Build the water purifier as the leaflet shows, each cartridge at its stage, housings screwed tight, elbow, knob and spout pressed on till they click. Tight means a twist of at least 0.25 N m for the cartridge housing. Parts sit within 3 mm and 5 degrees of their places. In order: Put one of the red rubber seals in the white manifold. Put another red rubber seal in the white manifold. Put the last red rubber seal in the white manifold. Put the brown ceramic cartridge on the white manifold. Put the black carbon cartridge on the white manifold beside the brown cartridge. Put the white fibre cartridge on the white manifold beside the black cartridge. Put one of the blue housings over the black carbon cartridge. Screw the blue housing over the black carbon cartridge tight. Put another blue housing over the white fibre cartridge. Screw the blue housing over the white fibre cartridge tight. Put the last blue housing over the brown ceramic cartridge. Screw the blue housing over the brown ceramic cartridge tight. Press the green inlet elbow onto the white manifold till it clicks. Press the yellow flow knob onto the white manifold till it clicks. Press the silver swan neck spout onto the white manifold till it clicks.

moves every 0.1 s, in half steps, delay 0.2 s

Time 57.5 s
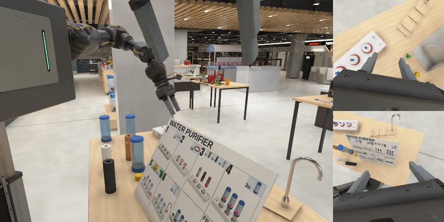C515 R507501316532586539578500438110e451464246 L508564482543588482462499408060e433476528

B434503496
B438502499
B442502502
B450502501
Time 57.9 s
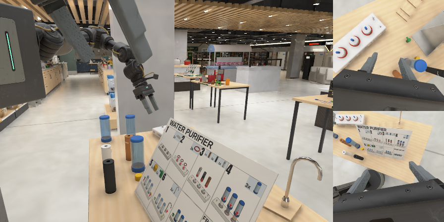C515 R478501322532586539577500437110e421464251 L482564488543588481461499408060e407476534

B459502501
B470502504
B481502504
hold
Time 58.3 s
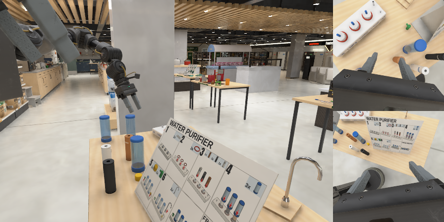C515 R457501327533586539577500436110e400464257 L461564492543588481460499408060e387476539

hold
hold
hold
hold
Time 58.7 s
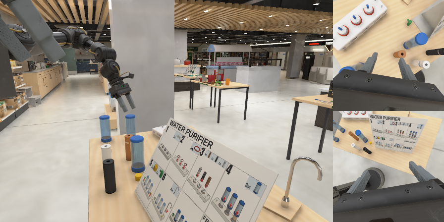C515 R453501329532586539578500437110e396464258 L456564495543588481461499408060e381476541

hold
hold
hold
L503502499 B500500500
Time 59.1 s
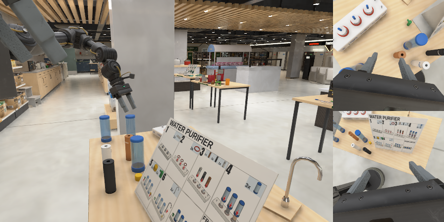C515 R453501328532586539577500437110e396464258 L456564494543588481461499408060e381476541

L500510489
L497522477
L495544456502498501500
L495560441
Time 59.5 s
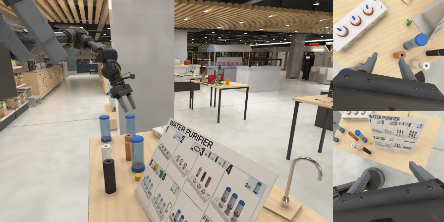C515 R454501328532586539577500437110e396464258 L457565494543588481461499408060e382477541

L496570430501498503500
L495570432501498503500
L495554447
L496534465502498501500
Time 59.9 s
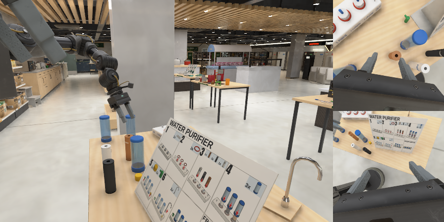C515 R453501328532586539577500437110e396464258 L456576483543589482462500408060e390487539

L496516483
hold
hold
hold
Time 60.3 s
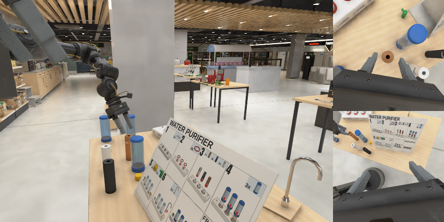C515 R453501328532586539577500437110e396464258 L455584475542589484463500407060e397497537

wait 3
L503510499
L508522497
L513542495
L516554494498500499500
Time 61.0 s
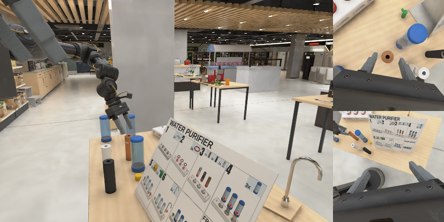C515 R453501328532586539577500437110e396464258 L455585475542589484463500407060e397498537

L515558496
L511550496
L505532498
L503516499
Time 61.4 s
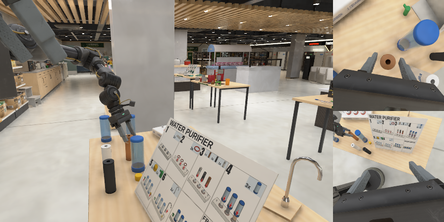C515 R453501328532586539577500437110e396464258 L458595474542589483463500407060e399504535

L500506500
hold
hold
L500500500500500500462
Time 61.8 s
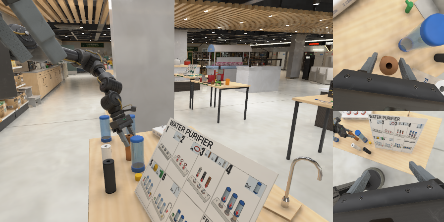C515 R453501328532586539577500437110e396464258 L459599473542589483463500407060e400507534

hold
hold
hold
hold
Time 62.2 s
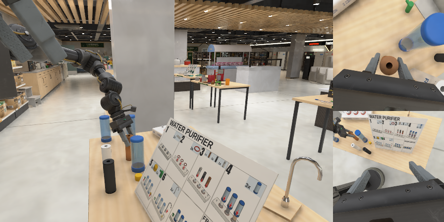C515 R453501328532586539577500437110e396464258 L459600474542589483463500407040e400507534

hold
L500490500
L504480502500498500500
L516466507500496500500
L532458512500494500500
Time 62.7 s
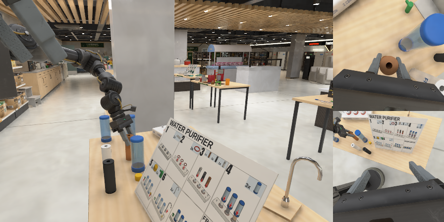C515 R453501328532586539577500437110e396464258 L459598474542589483463500407038e400507534

L558452523499488502500
L581450534501484503500
L601452544501480503500
L614456548502476501500
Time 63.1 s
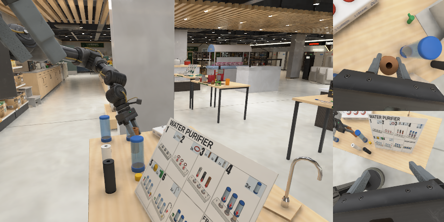C515 R453501328532586539577500437110e396464258 L467590477543589485469499405038e401504534

L622458551502474501500
L622458551500474500500
L620460551501476498500
L620462551501476498500e572502446
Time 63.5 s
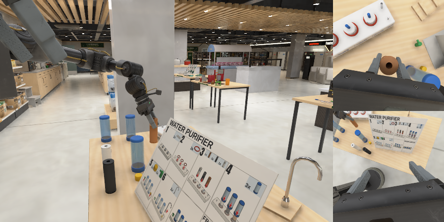C515 R453501329532586539577500437110e396464258 L491581487543590493485499401038e410507528

L620474551503474499500e579500434
L617488552503474497500e581498426
L605506544503478497500
L590516540502482496500
